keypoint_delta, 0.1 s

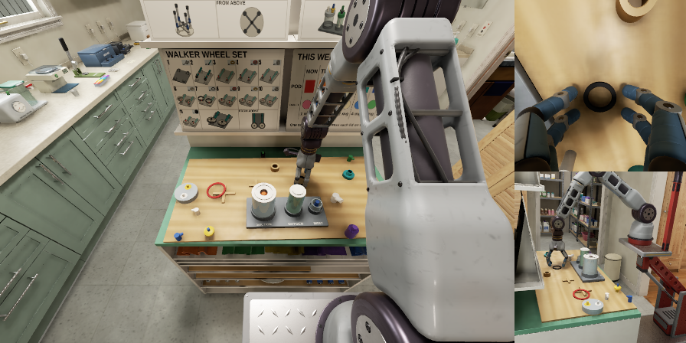R 193 619 545, 0 100 -1, 26 1 97, 61, tips 18 -39 147, 18 39 147, -18 39 147, -18 -39 147. Base. Head 0 47. Camera 657, 0 73 68, 100 0 0

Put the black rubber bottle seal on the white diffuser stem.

R499510499499500496501500504t500500500i500500500m500500500r500500500
